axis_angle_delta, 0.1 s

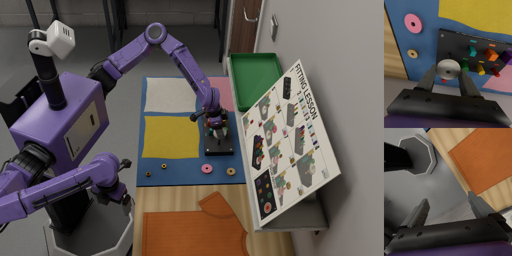R 390 -230 251, -1 0 -100, 100 0 -1, 94. L 574 319 119, 25 12 -96, -42 91 0, 55. Base. Camera 851 -734 1367, -24 61 -75, 93 38 2

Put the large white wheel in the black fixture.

left position: -0.1 0.1 -0.5; gripper: 4.5
